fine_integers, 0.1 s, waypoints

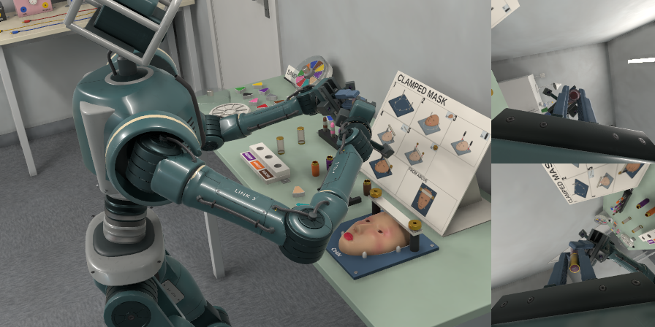R 538 53 320, 35 94 -1, -40 14 -91, 21. L 548 90 322, 33 -88 33, -46 15 87, 17. Base. Camera 64 -1430 1024, 11 87 -47, 98 -18 -11
53821,5265,32013,-14565,6077,625,2130,54836,9022,32240,12606,-225,6486,1693,0,0,0

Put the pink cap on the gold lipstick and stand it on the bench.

53698,5151,31962,-14553,6049,615,3431,54921,9176,32242,12636,-292,6455,23,-62,1,-2
